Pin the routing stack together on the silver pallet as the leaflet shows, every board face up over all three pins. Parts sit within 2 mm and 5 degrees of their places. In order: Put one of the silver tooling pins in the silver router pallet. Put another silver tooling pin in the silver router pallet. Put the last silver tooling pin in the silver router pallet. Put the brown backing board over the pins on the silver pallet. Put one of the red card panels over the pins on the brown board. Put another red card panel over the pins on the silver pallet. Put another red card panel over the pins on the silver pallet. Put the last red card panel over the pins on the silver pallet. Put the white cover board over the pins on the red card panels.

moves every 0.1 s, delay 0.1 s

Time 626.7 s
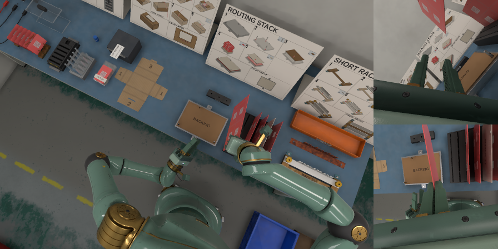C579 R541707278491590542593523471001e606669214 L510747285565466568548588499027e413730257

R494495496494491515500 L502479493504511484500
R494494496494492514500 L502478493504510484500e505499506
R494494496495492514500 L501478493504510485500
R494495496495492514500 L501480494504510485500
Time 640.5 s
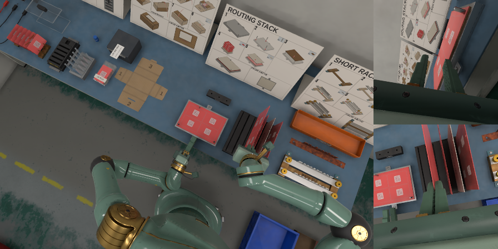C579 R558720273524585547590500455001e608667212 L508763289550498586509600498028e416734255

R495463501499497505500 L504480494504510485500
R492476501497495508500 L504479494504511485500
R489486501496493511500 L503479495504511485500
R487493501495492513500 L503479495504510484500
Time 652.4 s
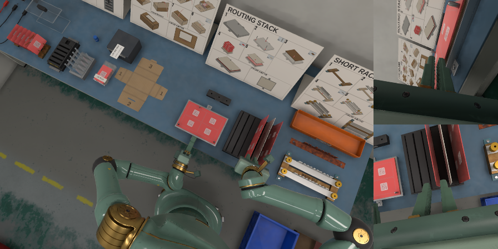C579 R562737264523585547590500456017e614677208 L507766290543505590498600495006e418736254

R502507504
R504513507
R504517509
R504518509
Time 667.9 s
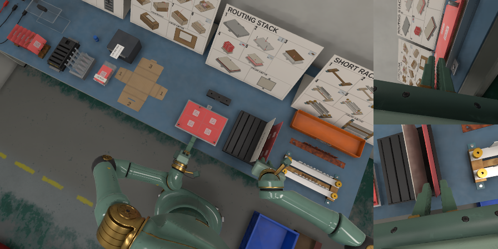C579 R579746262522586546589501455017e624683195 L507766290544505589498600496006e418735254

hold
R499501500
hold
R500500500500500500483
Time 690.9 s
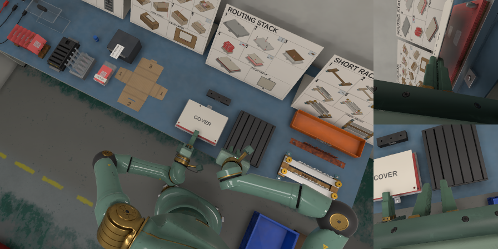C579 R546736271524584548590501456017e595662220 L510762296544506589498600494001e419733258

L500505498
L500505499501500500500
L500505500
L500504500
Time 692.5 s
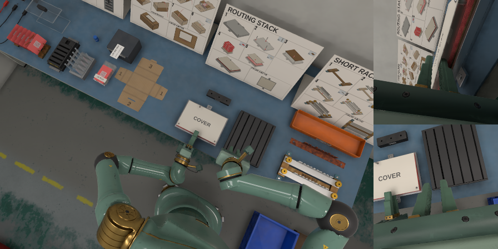C579 R546736271524584548590501456017e595662220 L510766296544505590498600496005e420734257

L498499494
L495498489
L493498487
L494497488
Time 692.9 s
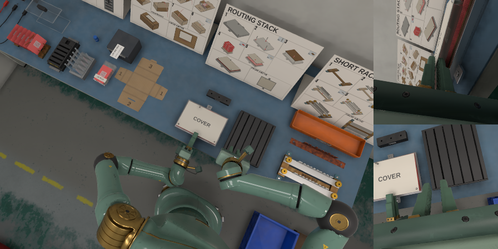C579 R546736271523584548590501456017e595662220 L509766293544505590498600495005e418735256

L496497490
L498498494
hold
hold
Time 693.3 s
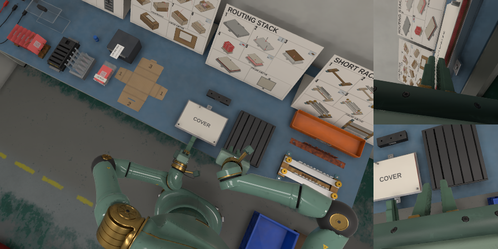C579 R546736271524584548590501456017e595662220 L507765290544505590498600496005e417735255

hold
R498495496500500500538 L498497496
R497490492 L496493492
R494482487 L494485489
R492477484 L493478487500499500540
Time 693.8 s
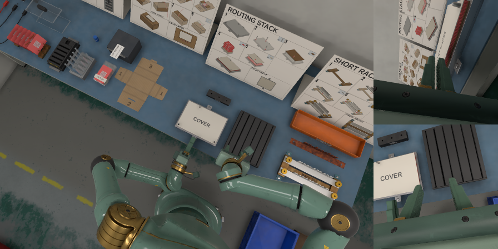C579 R545734269523584548590501456055e594658219 L506763288544505589498600495005e415734254

R491477483 L494472487500499500540
R493480485 L495471489500500500540
R496486490 L496476493501500500517
R498493495 L498483496
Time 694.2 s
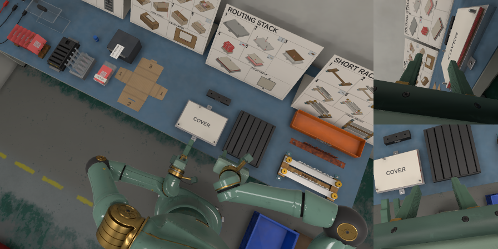C579 R542725263524584549590501456055e593650217 L503752283544505590498600495055e412732254

L499491498
R499499499
hold
hold
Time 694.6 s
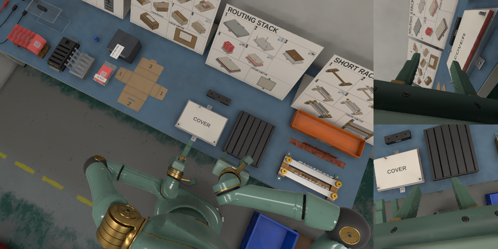C579 R541724262524584548590500455055e592650217 L503749282544505590498600496055e411731254

R500500500
hold
hold
hold
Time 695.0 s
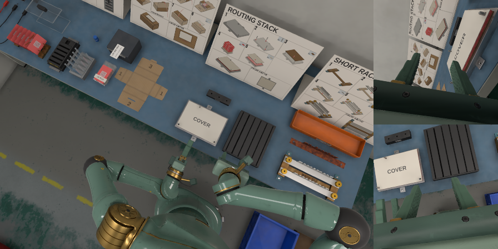C579 R541724262524584548590500456055e592650217 L503749282544504590498600496055e411731254

hold
hold
hold
hold
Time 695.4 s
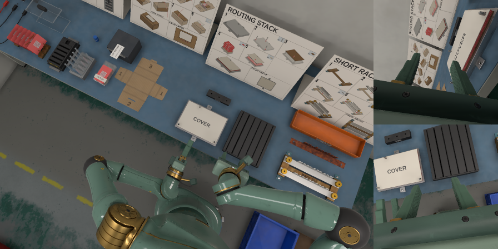C579 R541724262524584548590500456055e592650217 L503749282544504590498600496055e411731254

done
